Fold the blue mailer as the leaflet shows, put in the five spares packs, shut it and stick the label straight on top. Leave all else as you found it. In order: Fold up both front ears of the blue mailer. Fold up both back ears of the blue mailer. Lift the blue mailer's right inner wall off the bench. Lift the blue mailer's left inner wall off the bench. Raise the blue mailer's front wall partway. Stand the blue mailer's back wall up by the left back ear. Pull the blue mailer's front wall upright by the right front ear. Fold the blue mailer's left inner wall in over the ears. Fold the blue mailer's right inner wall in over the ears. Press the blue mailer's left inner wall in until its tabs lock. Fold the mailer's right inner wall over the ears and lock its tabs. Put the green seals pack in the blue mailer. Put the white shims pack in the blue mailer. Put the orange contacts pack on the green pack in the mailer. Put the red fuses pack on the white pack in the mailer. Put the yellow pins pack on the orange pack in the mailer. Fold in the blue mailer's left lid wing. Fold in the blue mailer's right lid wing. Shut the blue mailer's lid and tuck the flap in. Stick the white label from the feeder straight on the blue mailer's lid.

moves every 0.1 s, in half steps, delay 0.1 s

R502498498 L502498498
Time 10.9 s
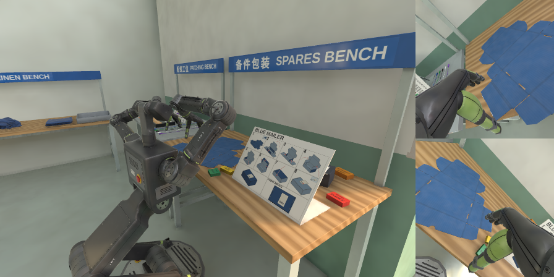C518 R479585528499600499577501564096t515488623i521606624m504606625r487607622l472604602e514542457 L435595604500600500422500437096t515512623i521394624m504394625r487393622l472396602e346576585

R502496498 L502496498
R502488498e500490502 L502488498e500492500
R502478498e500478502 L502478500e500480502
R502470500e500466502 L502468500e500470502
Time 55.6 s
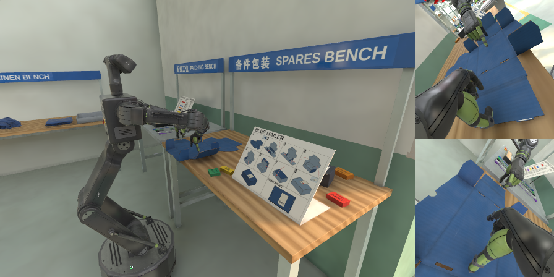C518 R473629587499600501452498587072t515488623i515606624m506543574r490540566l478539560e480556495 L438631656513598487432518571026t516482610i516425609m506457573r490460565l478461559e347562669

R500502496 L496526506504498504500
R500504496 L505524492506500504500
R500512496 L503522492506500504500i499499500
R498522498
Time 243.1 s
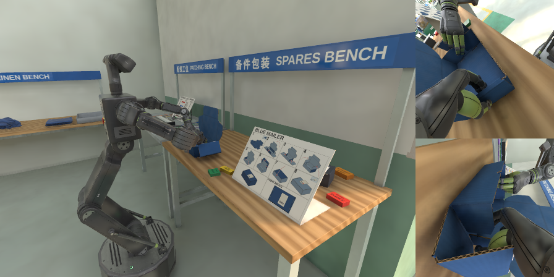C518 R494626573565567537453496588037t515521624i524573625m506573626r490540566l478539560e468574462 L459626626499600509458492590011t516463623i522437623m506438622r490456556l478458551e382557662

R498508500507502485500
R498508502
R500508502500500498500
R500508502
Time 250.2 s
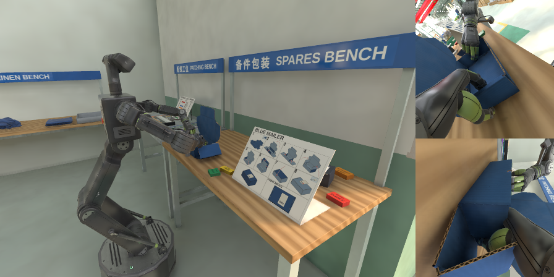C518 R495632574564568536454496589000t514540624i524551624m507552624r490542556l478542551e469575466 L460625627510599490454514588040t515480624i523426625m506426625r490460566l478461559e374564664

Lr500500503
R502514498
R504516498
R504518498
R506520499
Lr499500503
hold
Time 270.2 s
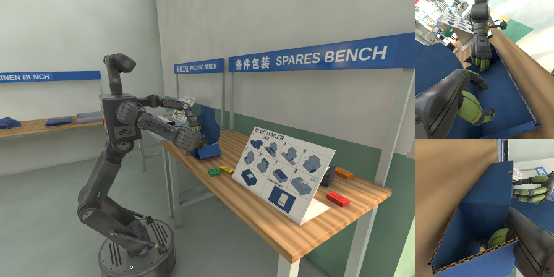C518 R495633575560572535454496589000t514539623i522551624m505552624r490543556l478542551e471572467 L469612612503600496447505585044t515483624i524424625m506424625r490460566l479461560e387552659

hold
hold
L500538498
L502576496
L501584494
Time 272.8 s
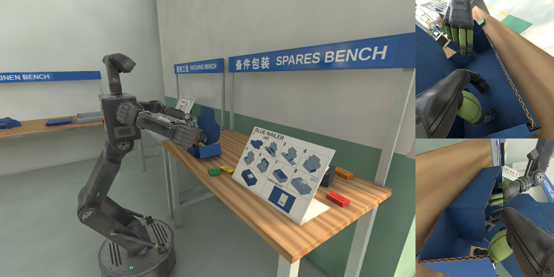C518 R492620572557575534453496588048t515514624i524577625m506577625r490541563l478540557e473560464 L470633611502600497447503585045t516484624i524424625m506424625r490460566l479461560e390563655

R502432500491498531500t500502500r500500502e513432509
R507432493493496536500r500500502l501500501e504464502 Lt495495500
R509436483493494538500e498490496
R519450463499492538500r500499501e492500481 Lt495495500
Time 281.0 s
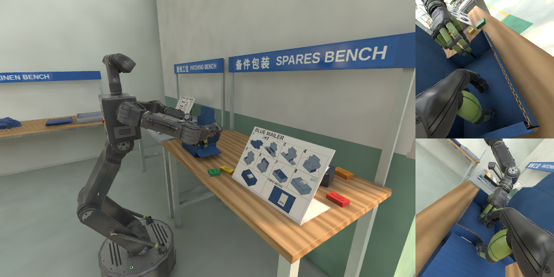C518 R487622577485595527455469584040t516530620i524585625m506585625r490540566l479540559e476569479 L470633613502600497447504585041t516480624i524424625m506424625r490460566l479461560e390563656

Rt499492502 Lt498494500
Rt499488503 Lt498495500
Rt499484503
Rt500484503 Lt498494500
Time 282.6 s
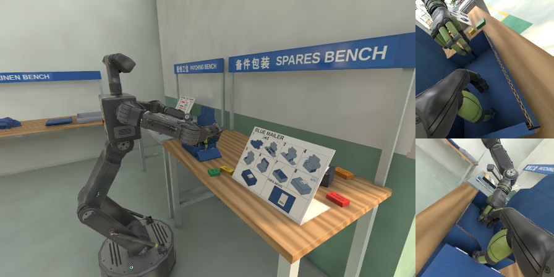C518 R487621576484594529456467584062t515509625i524585625m506585625r490540566l479540559e475569478 L470633612502600497447504585043t516482625i524424625m506424625r490460566l479461560e390563655

Rt501490499
R503502492 Lt498495499
R507494487
R511488483t501489499
R512484481
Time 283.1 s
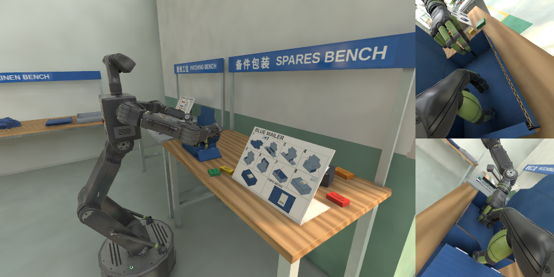C518 R488620575484594529456467584062t516509625i524585625m506585625r490540566l479540559e475569477 L470633612502600497447504585043t516482624i524424625m506424625r490460566l479461560e390563655

R509488483 Lt498495500
Rt499490499
R504502494 Lt498495501
Rt499492499
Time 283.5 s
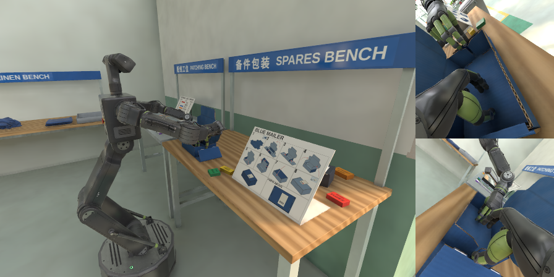C518 R489617573484595529456467584064t516507624i524585625m506585625r490540566l479540559e475568476 L470633612502600497447504585044t516483624i524424625m506424625r490460566l479461560e390563655

R502504496t498492499
hold
R502496498
R500474500t498493499
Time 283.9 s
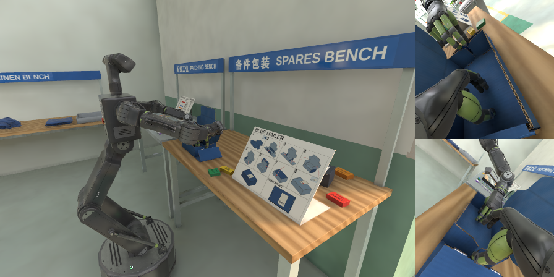C518 R489617573484595528456468584065t516505624i524585625m506585625r490540566l479540559e475567476 L470633612502600497447504585044t516483625i524424625m506424625r490460566l479461560e390563655

R502450496e505470490
R505430484498500500500t500503500
R513430465t500507501
R525452442t501507501 Lt497493499
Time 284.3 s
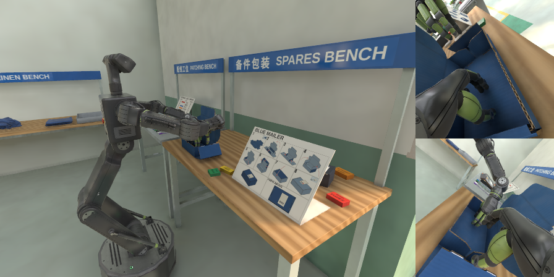C518 R490606571485595528456468584068t514502624i524585625m506585625r490540566l479540559e476562474 L470633612502600497447503585044t516483625i524424625m506424625r490460566l479461560e390563655

R537478425502498500500
R545498416504500500500
R547516416504500502500t500501500e485502467
R543536423e488506477
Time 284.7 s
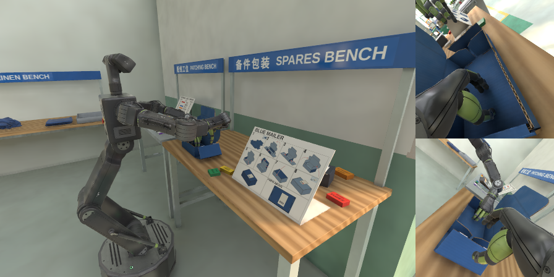C518 R500603552484594530456466583063t515508624i524585625m506585625r490540566l479540559e472560464 L470633612502600497447503585044t515483624i524424625m506424625r490460566l479461560e390563655

R535552437e491512487
R526560454498500500500
R519558467496500498500
R510556481494500497500
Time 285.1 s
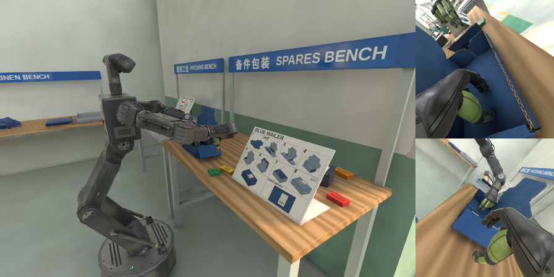C518 R505613541484594530456466583062t515508624i524585625m506585625r490540566l479540559e471563462 L470633612502600497447503585044t515483624i524424625m506424625r490460566l479461560e390563656

R505546490 Lt498492500
R502524496
R500506500498500498500
hold
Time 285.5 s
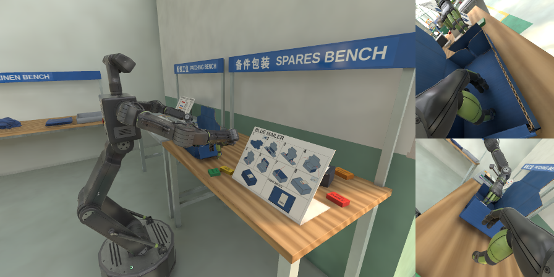C518 R506621539485595527456469584062t515508624i524585625m506585625r490540566l479540559e471566463 L470633612502600497447503585044t516483625i524424625m506424625r490460566l479461560e390563656

hold
Lt498492499
hold
R500496502
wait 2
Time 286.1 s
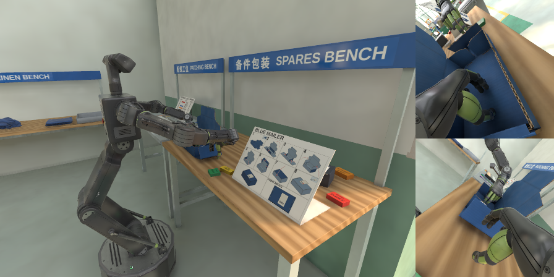C518 R506621539485595527456469584062t515508624i524585625m506585625r490540566l479540559e471566463 L470633612502600497447503585044t516483624i524424625m506424625r490460566l479461560e390563656

hold
R496528506492500495500
R493554511483500492500
R493556515483500492500e505504516
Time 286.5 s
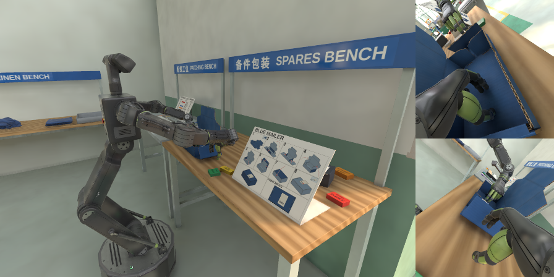C518 R506625540487596523455474585062t515508624i524585625m506585625r490540566l479540559e471566464 L470633612502600497447503585044t516483624i524424625m506424625r490460566l479461560e390563656

R492538517487500493500
R491520517
R489506517498500498500
R493500511
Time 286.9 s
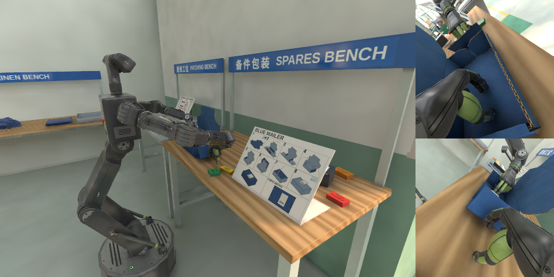C518 R504632543491598515454482587062t515508624i524585625m506585625r490540566l479540559e472567467 L470633612502600497447503585044t516483624i524424625m506424625r490460566l479461560e390563656

hold
Lt498492500
Rm500502500
R498498502
R497490506508500505500
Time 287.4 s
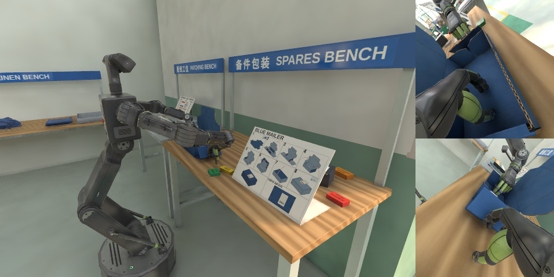C518 R504632543491598515454482587061t515508624i524585625m506584625r490540566l479540559e472567467 L470633612502600497447503585044t516483625i524424625m506424625r490460566l479461560e390563655

R495482510517500509500m500503500
R493480511523500512500
R493482513523500512500
R491484515521500512500m500503501
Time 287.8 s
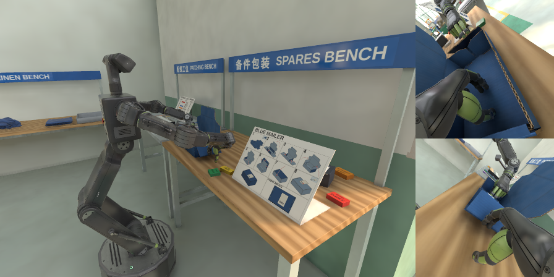C518 R503629546485595528456468584062t515508624i524585625m506585625r490540566l479540559e471570467 L470633612502600497447503585044t516483625i524424625m506424625r490460566l479461560e390563655

R491484517519500510500
R491486517515498507500
R491488517511498507500
R491488517510500505500m501503500 Lt498491499
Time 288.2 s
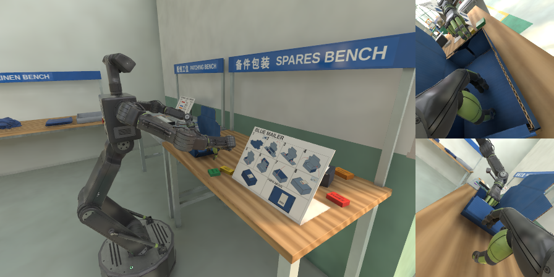C518 R501625550478589540458454578062t515508624i524585625m506586626r490540566l479540559e471573468 L470633612502600497447503585044t516483625i524424625m506424625r490460566l479461560e390563655

R491490517508500505500
R493492511
hold
Rm500501500
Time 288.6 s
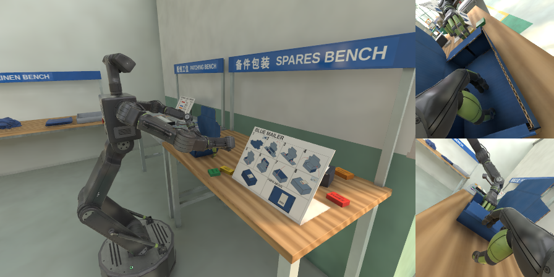C518 R499624552476586544460450576063t515508624i524585625m507587625r490540566l479540559e471574468 L470633612502600497447503585044t516483624i524424625m506424625r490460566l479461560e390563655

R500500500
R498498502
R493494513502500500500
R486488525 Lt498492499
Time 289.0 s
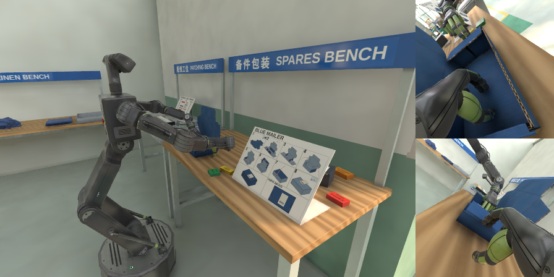C518 R499623553476586544460450576063t515508624i524585625m506586625r490540566l479540559e471574468 L470633612502600497447503585044t516483624i524424625m506424625r490460566l479461560e390563655

R483488531504500502500m500501500e496514506
R483490531e495518508
R483486531e499508506
R483484531m500500501e503498506
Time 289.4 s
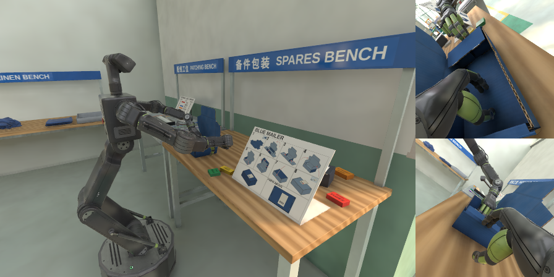C518 R496621559475585546460447575062t515508624i524585625m506586625r490540566l479540559e470576470 L470633612502600497447503585044t516483624i524424625m506424625r490460566l479461560e390563656

R483486531
R481492535496500498500
R479500538492500495500m500499500 Lt498492500
R476504542490500495500m500499499
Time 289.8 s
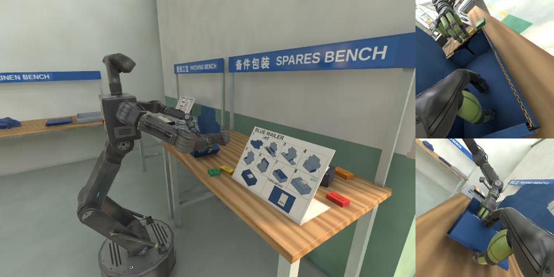C518 R492619566476586544460450576064t515507624i524585625m506586626r490540566l479540559e471576472 L470633612502600497447503585044t516483624i524424625m506424625r490460566l479461560e390563656

R476504544489500493500
R479506540483500491500t500502500
R484506529481502490500t500503500
R490504519483502491500e513474515
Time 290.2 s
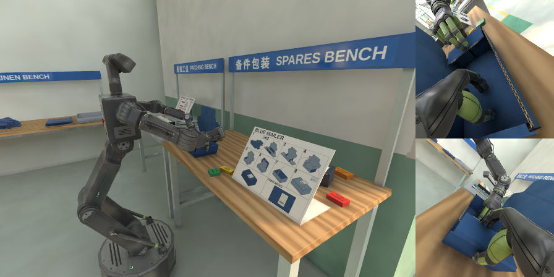C518 R488620573480591537457458580064t515506624i524585625m506585625r490540566l479540559e473574476 L470633612502600497447503585044t516483624i524424625m506424625r490460566l479461560e390563655

R495502510489500493500
Rt501504500
R498500500
Rt500504500
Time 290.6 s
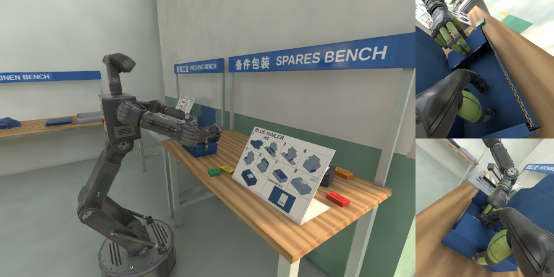C518 R487621575485595528456468584063t515507624i524585625m506585625r490540566l479540559e475571478 L470633612502600497447503585044t516483624i524424625m506424625r490460566l479461560e390563655

Rt500502500i500495500m500495500
R498502502497502494500t500501500
R496504504491502487500i500495500m500495500
R494504503489502483500t500501500i500495500m500495500
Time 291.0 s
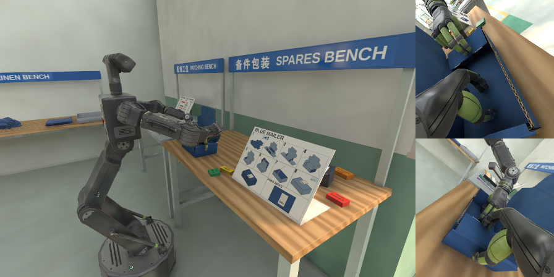C518 R487622576489596526455472585059t515507624i524581625m506581625r490540566l479540559e475569478 L470633612502600497447503585044t516483624i524424625m506424625r490460566l479461560e390563655

R496508502488502481500i500495500m500500501
R498514500488504479500t500508500i500497500m500498500
R502518498486504477500t500509500m500498500r500500499l500500499
R504524496484502477500r500501498
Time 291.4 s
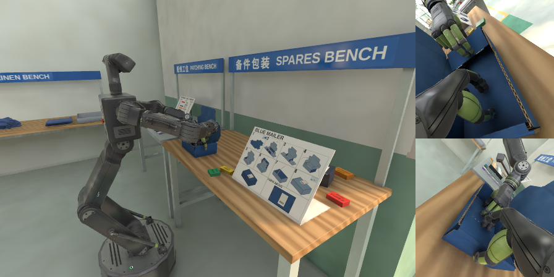C518 R487622576504598518454486588055t515510624i524580625m506580625r490540566l479540559e476565478 L470633612502600497447503585043t515482624i524424625m506424625r490460566l479461560e390563655

R506530497484502475500l500500498
R508536497482502472500r500500498
R511542493478502472500 Lt500493499
R510522499482500474500t500505500i499493500m500495500r500500499
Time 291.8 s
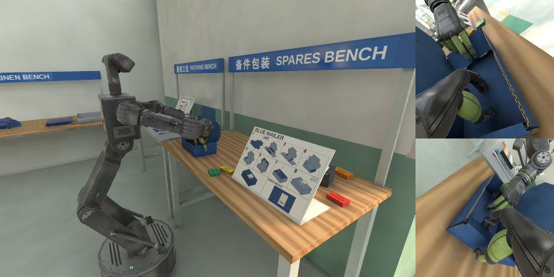C518 R488627575520598509453501588050t515514624i524580625m507579625r490541563l479540557e477563479 L470633612502600497447504585043t515482624i524424625m506424625r490460566l479461560e390563655

R506512497486500477500t500505500i499494500m500495500e508480521 Lt499494499
R502510496488498481500t500505499i500494499m500495499
R502506496493498489500t500505499i500494499m500496499 Lt498494500
R500502498t500504499i500494499m500496499
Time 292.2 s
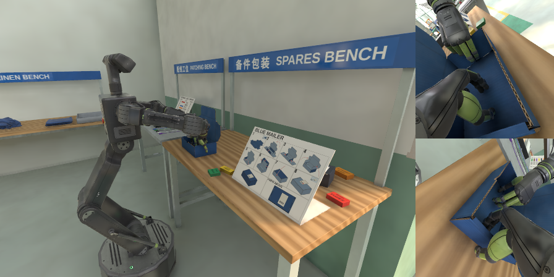C518 R489630574535594500454518587037t515521623i524573625m506572624r490541563l479540557e479560483 L470633612502600497447503585043t516482624i524424625m506424625r490460566l479461560e390563656

Rt500503500
Rt500503500i500496500m500497500 L500498498500500500500
Rt500503500i500496500
Ri500496500m500498500 Lt499498501
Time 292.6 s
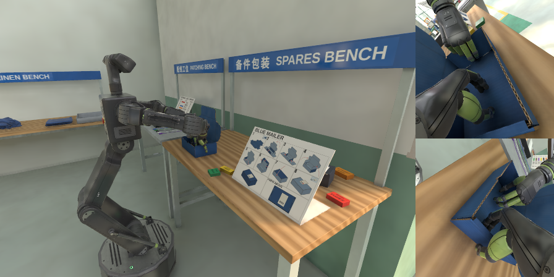C518 R490630574535594499454518587029t515524623i524569625m506569624r490541563l479540557e479560483 L470633612501600498447502585038t515477624i524424625m506424625r490460566l479461560e391563655

Rt500503500i500496500m500497500 Lt500504500
Lt500505500
Rt500503500i499496500m500497500 L496500500t501506500
R498500498498500496500t500505499i499495499m500497500r500500499l500500499
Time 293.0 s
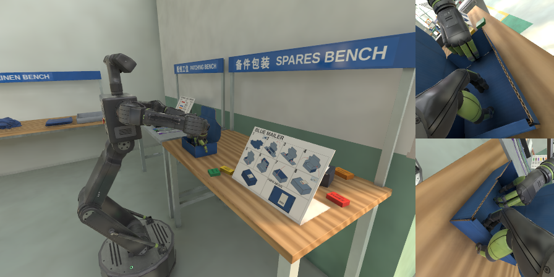C518 R490630574535594500454518587025t515526624i524567625m506566624r490541563l479540557e479559483 L470633612502600497447503585041t514480624i524424625m506424625r490460566l479461560e390563656

R500502496497500492500t500507499i499494499m500496500 Lt501505501
R498502496495500492500t500508499i500494499r500501498l500501498
R498504496493500491500t501508499i500494499m500496499
R498506496493500493500t501509498i500493499m500496499r500500498 Lt500504500
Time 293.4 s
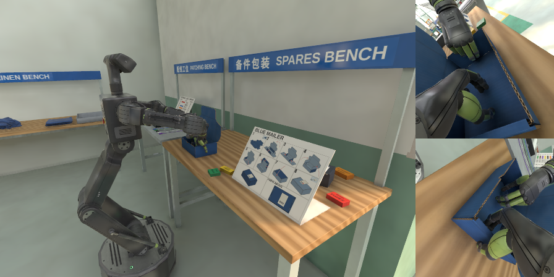C518 R490630573540591496455523586016t515531623i523562625m506561624r490542561l478540555e479559484 L470633612502600497447504585043t515482625i524424625m506424625r490460566l479461560e390563656

R498506496494498496500t501510498i499493499m500495499l501500499
R501504494496500498500t501511497i499494499m499495499r500500499 Lt500504500
R501504494t501512497i499494499m499495499
R501504494t501514496i499494498m500495499
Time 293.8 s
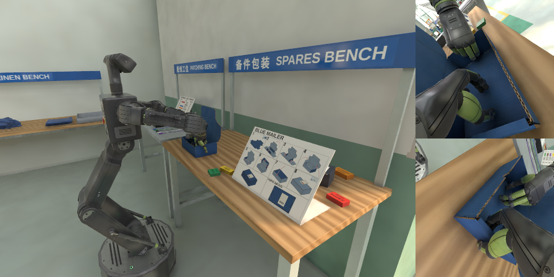C518 R491631573543590493455528585007t515534623i523557624m506556623r490542560l479540554e479559485 L470633612502600497447504585044t515483624i524424625m506424625r490460566l479461560e390563656

R501504492500500500500t501514495i499494498m500496499
Rt501516495i499493498m500495499r500499499
Rt502517494i499492498m500494498l500500499
Rt502518493i499491497
Rt502520493i499490497m499492497r500500498
Rt502522492m499492496
hold
Rt502524490i498489495m500491495l500501499 L498500500t501502500
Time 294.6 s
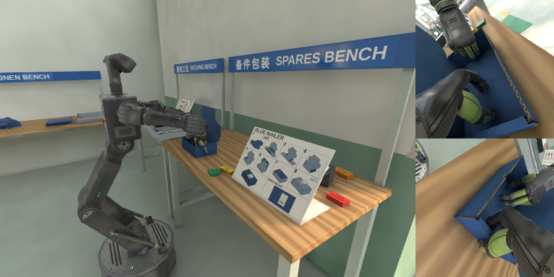C518 R491631572543590493455528585005t515535623i524556625m506554624r490543559l478541553e479558485 L470633612502600497447504585045t515484624i524424625m506424625r490460566l479461560e390563656

hold
Rt503526489i497488495m499490495r500500498 Lt500501500
hold
Rm499489494r500500498l500500499
R503502494508500505500t502523491i498490496m500491495
R503498492517500509500t502519493i499492497m500493496r500500498
R503494492521502512500t501516495i500494498m500495498 Lt500501501
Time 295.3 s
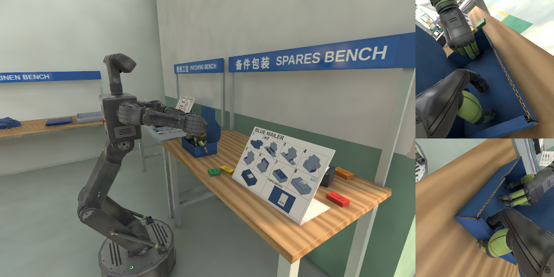C518 R491631572540592498454522586004t515534624i523554625m506553623r490545558l478541552e479559482 L470633612502600497447504585043t515482624i524424625m506424625r490460566l479461560e390563656

R503490494523502514500t501515495i500497499m500497499r500499499
R503488494525500514500t501515495i500499500m500499500l500501499
R503488494523500514500t501516495i500501500m500501500r500499499
R502486496521502514500t501517495i500501500
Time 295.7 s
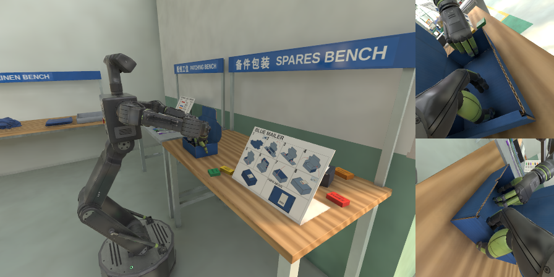C518 R491630572532594510452507588010t515528625i523554625m506552623r490546559l478542551e477561476 L470633612502600497447504585042t515481625i524424625m506424625r490460566l479461560e390563656

R502486498521502514500t500517495
R500486500517502511500m500499500 Lt500504500
Ri500499500
hold
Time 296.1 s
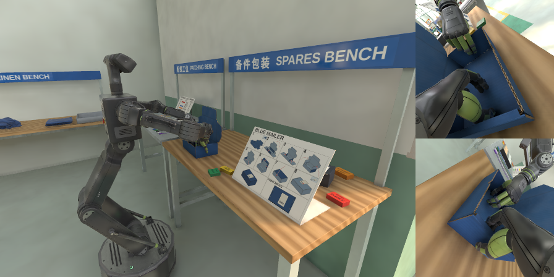C518 R491628571526595518453496588009t516530625i523555625m506554624r490545558l478542551e475563473 L470633612502600497447503585045t515484625i524424625m506424625r490460566l479461560e390563656

Rt500515496m500497499r500499499
Rm500496498 Lt501499500
Rt501524491i499494498m499492496r500498499l501499501
Rt503533485i497486494m499488493 Lt501497500
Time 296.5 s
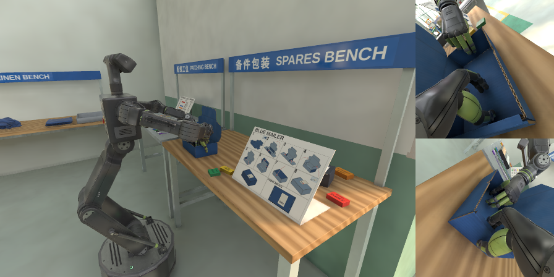C518 R491628571526595519453495588005t516534624i524554625m506553624r490545557l478542551e475563472 L470633612502600497447503585047t514486625i524424625m506424625r490460566l479461560e390563656

Rt503533484m499488493
Rt503534484i497487494m499487493r500499499 Lt502496499
Rm497487493l500501500
Lt502495499
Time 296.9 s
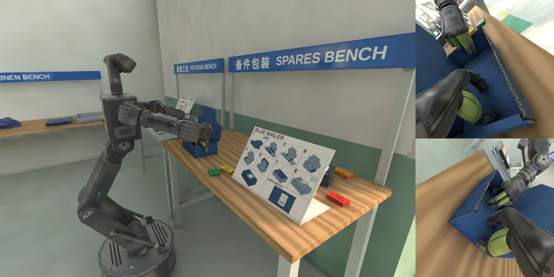C518 R491628572526595519453495588003t516534624i524552624m509552624r490544557l478542551e475563472 L470633612502600497447503585045t515484624i524424625m506424625r490460566l479461560e390563656

hold
hold
R498498498506500504500t502532485i497489495 Lt500497500
R498498496511500507500t502529487i497490496m496489493 Lt500497501
R500502496512500505500t502527489i498491497m496489494
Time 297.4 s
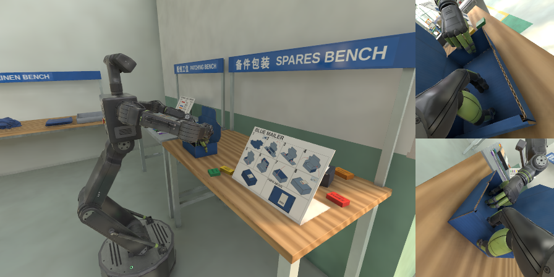C518 R491628572523595522453491588004t516534624i523553624m507553624r490544556l478542551e474564471 L470633612502600497447503585043t516482624i524424625m506424625r490460566l479461560e390563656

R500508496508500503500t502526489i498492497m498490494r500499499 Lt500499501
R500512498504500502500t501525490m502492495 Lt500499500
R500518498i498493497m502492496
R500524498t501524490 Lt500501500
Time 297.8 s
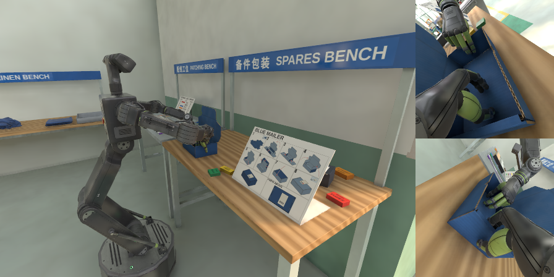C518 R491628572523594525453488587004t516533624i523552625m506553624r489544557l478542551e474566470 L470633612502600497447503585042t515481625i524424625m506424625r490460566l479461560e390563656

R500528496t501524491i499494498
R500530496t501523491i498492496m499493496
hold
Lt501501500
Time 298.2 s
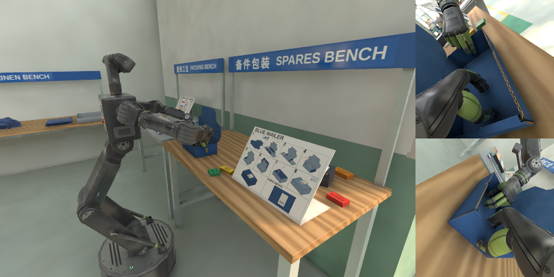C518 R491628572524594526453488587004t516533624i523552624m506552624r489544556l478542551e474566470 L470633612502600497447503585042t514481625i524424625m506424625r490460566l479461560e390564655

hold
hold
R500532496e500508504 Lt501501500
R500536496
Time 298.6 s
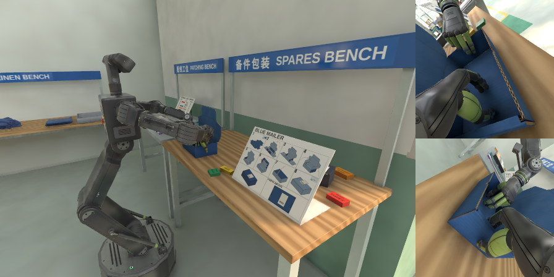C518 R491628572524594526453488587004t516533624i523552624m506552624r489544556l478542551e474566470 L470633612502600497447503585043t514482624i524424625m506424625r490460566l479461560e390564655

Lt501502500
Rt501523492 Lt502502500
R500536496
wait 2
R500524496
R500512496
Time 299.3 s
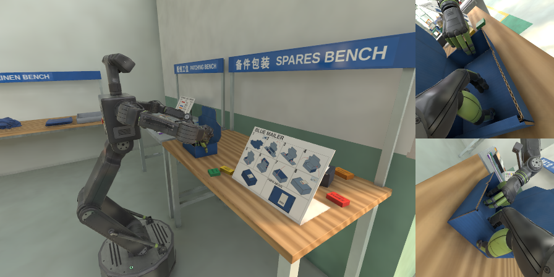C518 R491628572524594526453488588004t516533624i523552624m506552624r489544556l478542551e474565470 L470633612502600497447503585044t516483624i524424625m506424625r490460566l479461560e390564655

R500500496 Lt500501500
R498488498
R498488498
R496490500t501520493m499491496 Lt498501500
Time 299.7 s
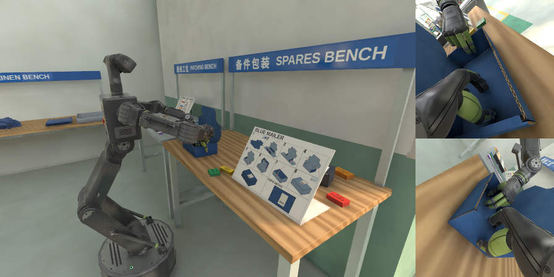C518 R491627572522594525453488588004t516534624i523553625m507554624r490544556l478542551e474565470 L470633612501600497447503585044t517483624i524424625m506424625r490460566l479461560e390563656

hold
Lt498500500
Lt498500500
hold
R498494500500500500500t500510497i499495498m499495497 Lt498500501
